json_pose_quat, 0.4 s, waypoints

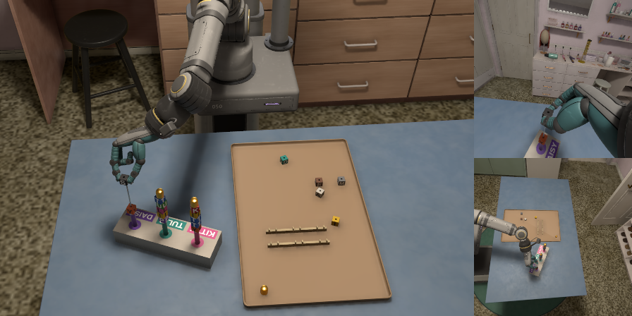R 604 -245 1031, 54 -20 -82, -35 -94 0, 4, tips 14 28 104, 13 52 105, 6 38 53. Base. Camera 1371 -81 1852, -70 5 -71, 8 100 0
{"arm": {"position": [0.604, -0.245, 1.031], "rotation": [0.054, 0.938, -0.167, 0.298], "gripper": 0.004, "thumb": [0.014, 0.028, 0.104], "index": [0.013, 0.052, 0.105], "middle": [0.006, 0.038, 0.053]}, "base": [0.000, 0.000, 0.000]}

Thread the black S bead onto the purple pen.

{"arm": {"position": [0.603, -0.243, 1.023], "gripper": 0.000, "thumb": [0.014, 0.032, 0.103], "index": [0.014, 0.046, 0.104]}}
